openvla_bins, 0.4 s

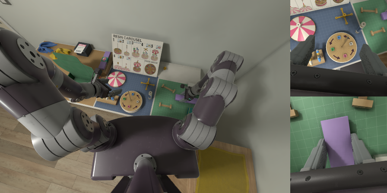R 302 10 945, -30 33 90, 23 -89 40, 50. L -182 -58 650, 41 -19 89, 78 58 -23, 94. Base. Camera 889, 0 -42 -91

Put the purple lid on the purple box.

135 129 126 128 128 128 131 128 128 128 128 128 128 255 128 128 128
